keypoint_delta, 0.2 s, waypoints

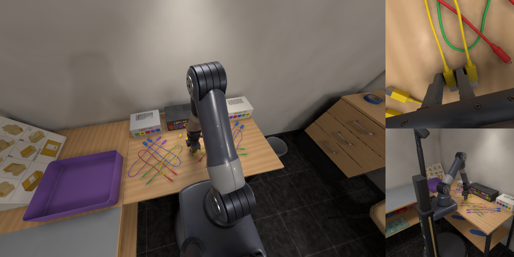R 6 756 407, 0 100 0, 35 0 -94, 25. Base. Head -12 53. Camera 770, 0 80 61, 100 0 0

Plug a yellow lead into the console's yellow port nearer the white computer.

R500502501500501499501501499 B500500500
